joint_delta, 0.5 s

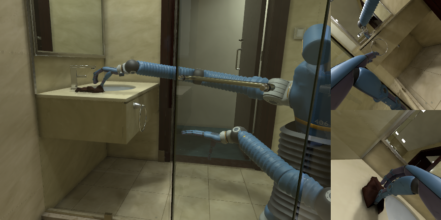R joints 148 79 -114 74 37 -44 59, 860 -974 825, 43 -40 -81, 59 -55 59, 38, tips 15 15 144, 23 68 142, 6 68 142, -11 68 138. L joints 85 0 -89 112 4 -56 59, 507 -431 506, 26 -49 -84, -39 74 -55, 116, tips 15 27 139, 27 -161 111, 4 -173 117, -18 -163 112. Torso joints 31. Camera 1355 408 976, -57 -79 -21, -81 58 2

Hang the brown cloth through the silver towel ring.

R507498505499523487478507t500494499i500505500m500506500r500506500 Lt500500500i500500501m500500500r500500500
